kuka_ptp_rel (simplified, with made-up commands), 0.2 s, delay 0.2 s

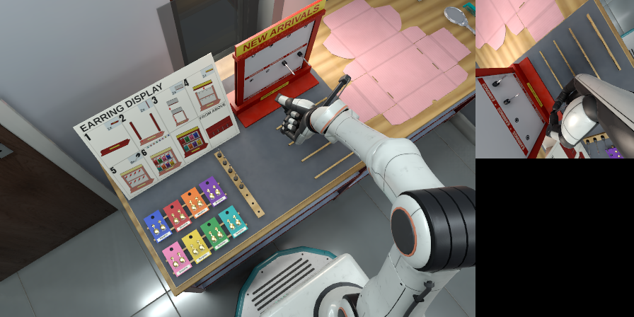R joints 28 16 123 46 19 78, 642 -216 142, 90 21 -38, -30 -34 -89, 0, tips 24 49 154, 26 78 156, 9 64 89, -15 61 80, -31 59 72. Torso joints 573. Base. Camera 259 200 1096, 30 -20 -93, -56 -83 0

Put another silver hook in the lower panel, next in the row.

PTP_REL {A1 -0.02, A2 3.12, A3 -2.36, A4 15.07, A5 1.37, A6 -9.19}
